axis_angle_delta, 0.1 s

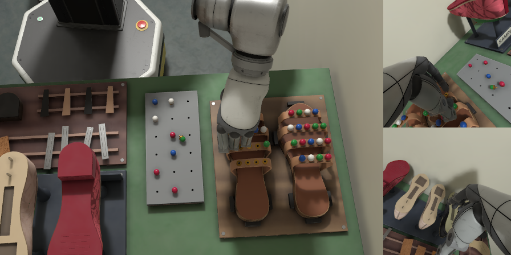R 630 55 301, 0 0 -100, 100 0 0, 104, tips 9 -10 133, 25 112 135, 7 113 135, -11 113 131. L 572 515 82, 7 0 -100, -99 12 -7, 7, tips 17 -34 123, 18 -67 124, 7 -47 79, -11 -43 71. Base. Camera 862 483 839, -37 -5 -93, -9 100 -2

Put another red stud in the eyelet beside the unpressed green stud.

right position: 0.0 0.0 0.0
left position: -0.7 -4.4 -1.2; rotation: -0.78 0.46 -0.43 0.3; gripper: 0.7; thumb: 0.0 0.0 0.0; index: 0.0 0.0 0.0; middle: 0.0 0.0 0.0; ring: 0.0 0.0 0.0
base: 0.0 0.0 0.0
